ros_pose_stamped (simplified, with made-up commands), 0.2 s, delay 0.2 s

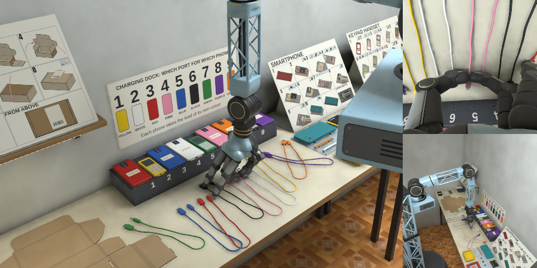R 600 -176 16, 13 0 -99, 39 92 5, 0, tips 0 -12 157, 30 113 166, 0 7 159, -30 111 168. Base. Camera 17 808 822, 52 -71 -48, -83 -55 -8
pose: {position: {x: 0.5998, y: -0.1762, z: 0.0159}, orientation: {x: 0.199, y: 0.978, z: 0.013, w: 0.062}}
gripper: {position: 0.0000}
thumb: {thumb_x: 0.0000, thumb_y: -0.0121, thumb_z: 0.1572}
index: {index_x: 0.0303, index_y: 0.1134, index_z: 0.1659}
middle: {middle_x: 0.0000, middle_y: 0.0073, middle_z: 0.1593}
ring: {ring_x: -0.0303, ring_y: 0.1113, ring_z: 0.1678}
base: {forward: 0.0000, left: 0.0000, turn_left: 0.000}

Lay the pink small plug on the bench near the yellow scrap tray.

pose: {position: {x: 0.6007, y: -0.1763, z: 0.0396}, orientation: {x: 0.202, y: 0.977, z: 0.013, w: 0.062}}
thumb: {thumb_x: 0.0000, thumb_y: 0.0002, thumb_z: 0.1495}
index: {index_x: 0.0303, index_y: 0.1005, index_z: 0.1742}
middle: {middle_x: 0.0000, middle_y: -0.0122, middle_z: 0.1465}
ring: {ring_x: -0.0303, ring_y: 0.0997, ring_z: 0.1743}
base: {forward: 0.0002, left: 0.0000, turn_left: 0.000}
